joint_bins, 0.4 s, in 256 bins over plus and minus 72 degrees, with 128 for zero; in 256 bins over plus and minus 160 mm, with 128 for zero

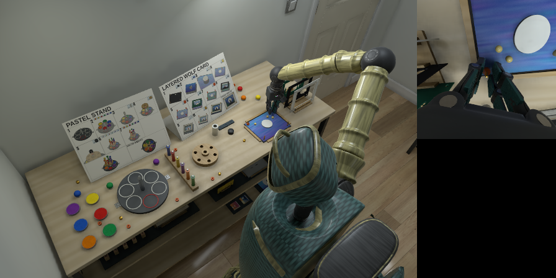R joints 150 52 0 103 -59 -53 38, 653 -574 26, 0 0 -100, 42 91 0, 18. Torso joints 542. Base. Camera -134 490 1257, 51 -41 -76, -62 -79 0

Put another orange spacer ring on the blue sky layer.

130 127 128 128 129 126 127 42 128 128 128 128
